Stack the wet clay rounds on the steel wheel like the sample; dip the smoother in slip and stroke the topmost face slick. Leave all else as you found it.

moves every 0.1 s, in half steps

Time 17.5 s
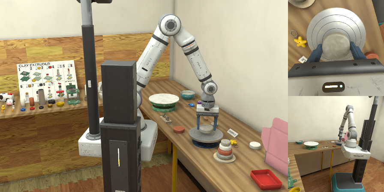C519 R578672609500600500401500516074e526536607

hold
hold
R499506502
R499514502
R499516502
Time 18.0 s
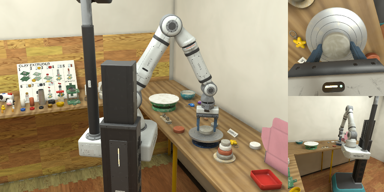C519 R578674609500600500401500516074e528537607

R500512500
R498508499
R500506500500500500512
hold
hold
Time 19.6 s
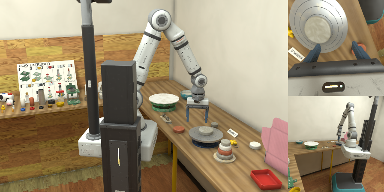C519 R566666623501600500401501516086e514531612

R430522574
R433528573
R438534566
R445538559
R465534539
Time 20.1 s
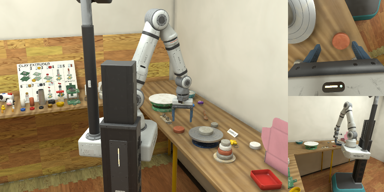C519 R549674641500600499401501516086e512531623

R483528519
R496518505
hold
hold
hold
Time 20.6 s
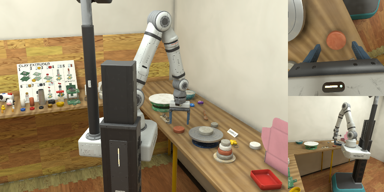C519 R547678643500600500401500516086e515533626

R500510500
R500524500
R500538500
R500544500
R500540500
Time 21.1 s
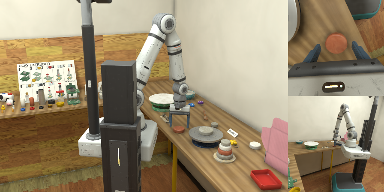C519 R547685643500600500401500516086e522537630

R500530500
hold
R500504500
hold
R498500499500500500476
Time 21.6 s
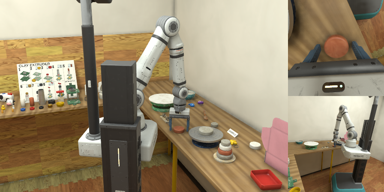C519 R547689643500600500401500516086e526540632

hold
hold
hold
hold
hold
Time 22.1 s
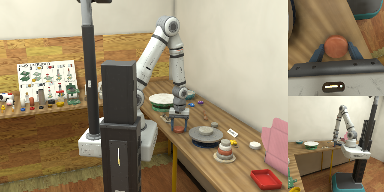C519 R546689643500600500401500516064e526540632

hold
hold
R502486501
R503470497
R511444490500496500500
R521426477500490500500
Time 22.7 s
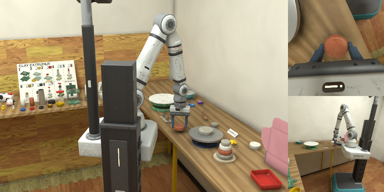C519 R547683642500600500401500515063e521536628

R538422460500486500500
R551430444500486500500
R562444434500486500500
R567456429500486500500
R570468426500484500500
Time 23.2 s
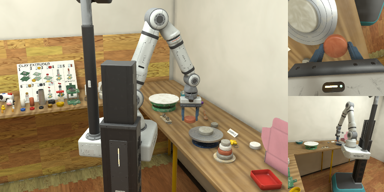C519 R561666628500600501400500503063e511530614

R573478425498484499500
R570492426498486499500
R562504434498488499500
R543514453498492499500
R521520477
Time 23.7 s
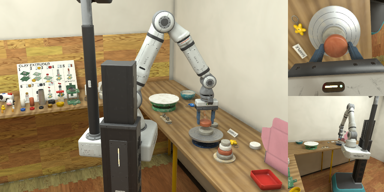C519 R577664610500600500400500491063e520533607

R508516492
R503506499500500500500
hold
hold
R499508502
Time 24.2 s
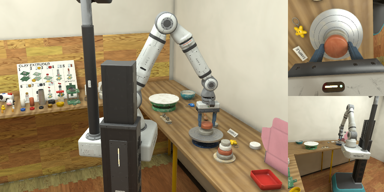C519 R578666609500600500400500490063e522534607

R499514502
R500516500
R500512500
R500508500
R500504500500500500512
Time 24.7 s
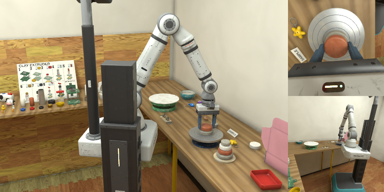C519 R578670609500600500400500490063e525535607

hold
hold
R500502500
hold
hold
hold
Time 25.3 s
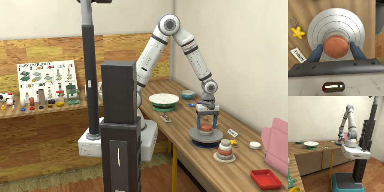C519 R578670609500600500400500490075e525535607

R500484500500498500500
R504470502
R522454510500494500500
R544448519500492500500
R574460526500492500500
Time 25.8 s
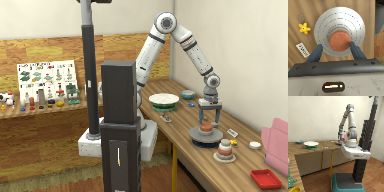C519 R583662611500600500401500487075e521533608

R595478527500492500500
R607496521500490500500
R610504509500490500500
R609508491500490500500
R607512475501490498500
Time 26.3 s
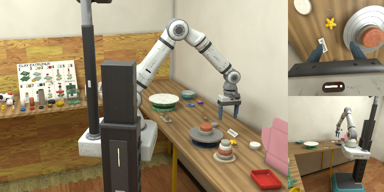C519 R610659615499600500402499478075e538543609

R601518460501490498500
R594520446501490498500
R586526433501490498500
R575534428501490498500
R556550437498490499500
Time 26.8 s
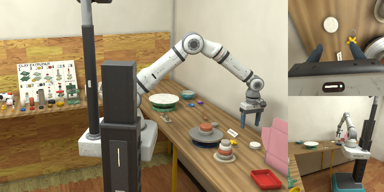C519 R634666600499600501405500469075e555559603

R539560452498492499500
R521554472
R508540488501498498500
R500520500
R497506501
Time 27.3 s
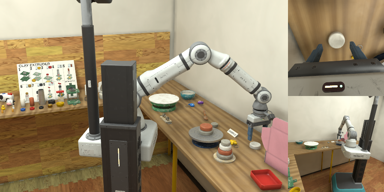C519 R639678593500600501406500465075e562568599

hold
R500500500
R500502500
R500512500
R498524499
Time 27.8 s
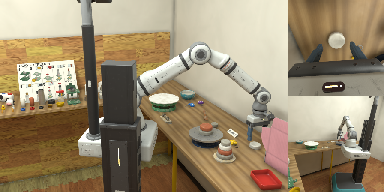C519 R639678593500600500406500465075e562568599

R498536499
R497542501
R499540502
R500530500
R500516500
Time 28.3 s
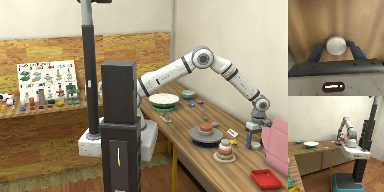C519 R639688593500600500406500465075e565573599

hold
hold
R500500500500500500477
hold
hold
hold
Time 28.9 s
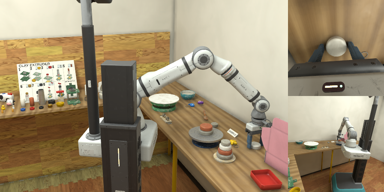C519 R639689593500600500406500465062e565574599

hold
hold
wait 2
R500486500
R500470500
R499442502
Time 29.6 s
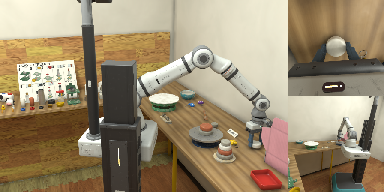C519 R639686593500600500406500465052e564572599

R496420505
R488406517
R477406531
R461420548
R445438561
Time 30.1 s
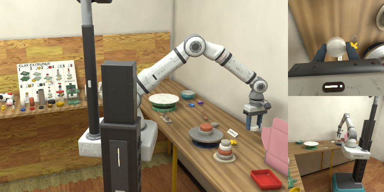C519 R634664599500600500406500465052e554558602

R430456565
R420468561
R410480550
R403486540
R399490525
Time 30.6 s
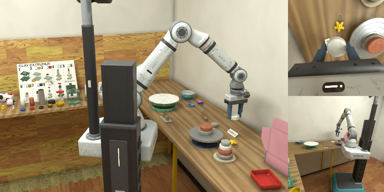C519 R612656614500600500406500465052e537543609

R397494511
R395498495
R396502482
R405508473
R419516471
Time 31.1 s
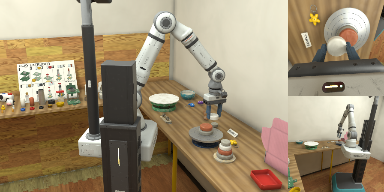C519 R585657612501600501406501465052e519532608

R446522478
R474522489
R493516497
hold
hold
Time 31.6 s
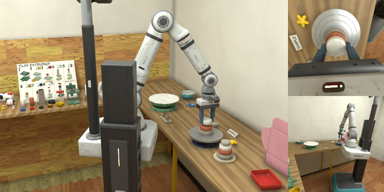C519 R578661609500600501406500465052e518532607

hold
R502506501
R500514500
R500516500
R500512500
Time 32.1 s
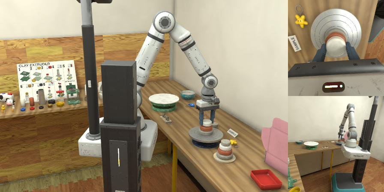C519 R578664609500600500406500465052e520533607

R500508500
R500506500500500500512
hold
hold
hold
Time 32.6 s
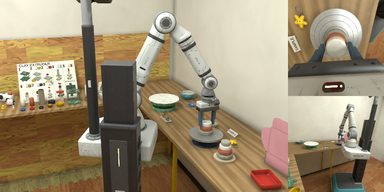C519 R578665609500600500406500465064e521533607

hold
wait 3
R502486501
R502470505
R507450518
R515440535
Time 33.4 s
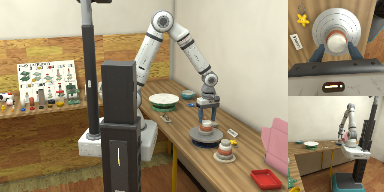C519 R578661610500600500406500465064e517531607

R529456559
R539484581
R544516589
R542536589
R541548586500500500500
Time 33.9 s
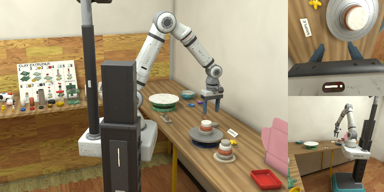C519 R588657631500600500406500465064e522534615

R541552586
R539556585
R538556582
R536554577
R533548569
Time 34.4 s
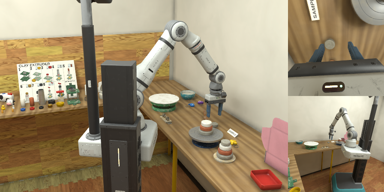C519 R598671653500600500406499465064e538547629

R523540547
R513530525
R505516509
hold
hold
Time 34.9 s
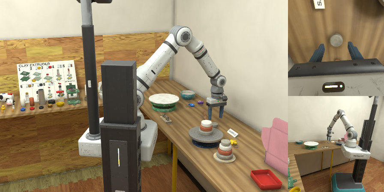C519 R602678660500600500406500465064e543552634

hold
R498510499
R498524499
R500538500
R500542500
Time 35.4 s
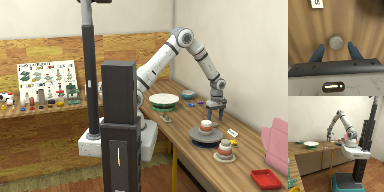C519 R602683660500600500406500465064e545555635

R500540500
R500530500
R500516500
hold
hold
R500500500500500500476
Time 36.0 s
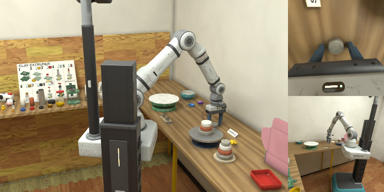C519 R602689660500600500406500465064e548558636

R500500500
hold
hold
hold
hold
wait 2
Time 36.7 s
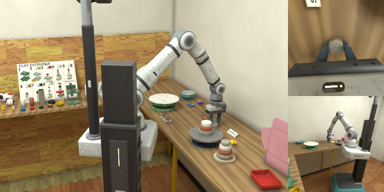C519 R602689660500600500406500465041e548558636

R501486498
R498468495
R492442483500504500500
R484426471500508500500
R478420451500510500500
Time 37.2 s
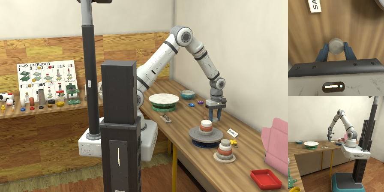C519 R600678656500600500405500468041e542551632

R470426434500510500500
R464434423500510500500
R461440419500510500500
R461446415499510502500
R460450412499512502500
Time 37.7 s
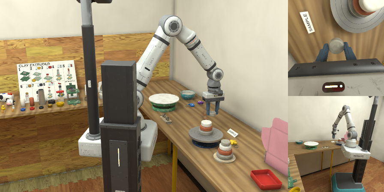C519 R591661637500600501403500477041e527537618

R456456411499512502500
R456462411498510499500
R458476411498510499500
R462490418499510502500
R475506443499506502500
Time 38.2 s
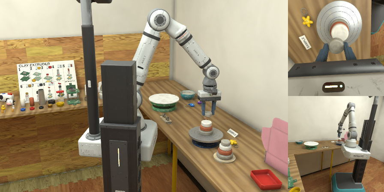C519 R580653613500600501401500486041e513530608

R487516470
R496514489
R499506497
hold
hold
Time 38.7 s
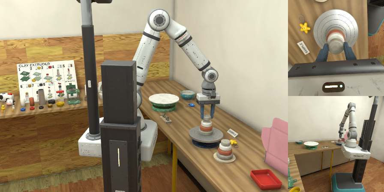C519 R578655609500600500401500487041e514530606

R500506500
R500514500
R500516500
R499514502
R500508500
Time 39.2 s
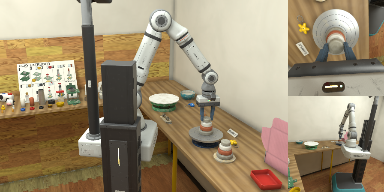C519 R578658609500600500401500487041e516531607

R500506500500500500512
hold
hold
hold
hold
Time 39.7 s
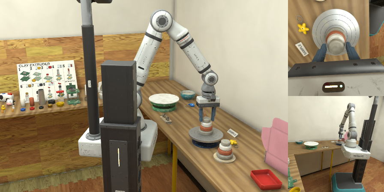C519 R578659609500600500401500487053e516531607

hold
R500486500500502500500
R500470504498502499500
R504458521498504499500
R509460543496504498500
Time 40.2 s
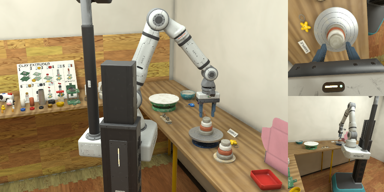C519 R578653612500600499401500489053e513530607

R517476571496506500500
R518496593496506500500
R520512603496506500500
R522518604496506500493
R520522603496508500500
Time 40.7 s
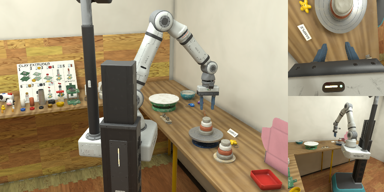C519 R583653637500600494400500495046e517532617

R520526603496508500500
R520528603496506498500
R520528603496506498500
R519528600496508500500
R519530600496508500500
